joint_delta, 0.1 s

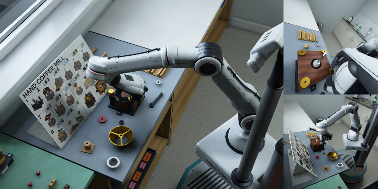R joints -45 31 76 -65 134 105, 475 310 90, 0 1 -100, -34 -94 -1, 14, tips 26 42 155, 26 90 156, 9 63 91, -14 60 81, -32 59 74. Torso joints 346. Base. Camera -442 980 1389, 52 -42 -74, -63 -78 -1

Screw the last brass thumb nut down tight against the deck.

R500500500500500501511t498494500i498508500m500500508r500496506l501498504
